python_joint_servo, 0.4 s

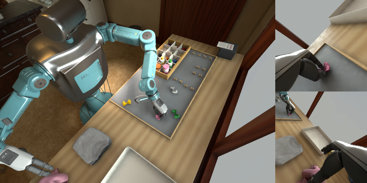R joints 12 65 47 122 81 -102 6, 417 -458 212, 0 0 -100, 99 17 0, 96, tips 15 -12 123, 21 106 124, 4 106 125. L joints 106 18 -108 82 55 -58 76, 661 61 23, 0 0 -100, -100 8 0, 0, tips 16 -39 124, 17 -58 125, 7 -43 72. Torso joints 154. Base. Camera 803 -276 763, -39 44 -81, 81 59 -7
right.servo_j([0.216, 1.127, 0.828, 2.127, 1.422, -1.776, 0.099])
right.gripper.move(0.096)
right.move_thumb(0.015, -0.012, 0.123)
right.move_index(0.021, 0.106, 0.124)
right.move_middle(0.004, 0.106, 0.125)
left.servo_j([1.858, 0.320, -1.886, 1.438, 0.961, -1.004, 1.321])
left.gripper.move(0.000)
left.move_thumb(0.016, -0.039, 0.124)
left.move_index(0.017, -0.058, 0.125)
left.move_middle(0.007, -0.043, 0.072)
torso.move(0.154)
base.move(0.000, 0.000, 0.000)

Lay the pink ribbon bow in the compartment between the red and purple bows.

right.servo_j([0.216, 1.127, 0.828, 2.128, 1.422, -1.776, 0.100])
left.servo_j([1.943, 0.391, -1.834, 1.530, 1.037, -1.077, 1.269])
left.move_thumb(0.016, -0.048, 0.121)
left.move_index(0.018, -0.048, 0.121)
left.move_middle(0.007, -0.044, 0.067)
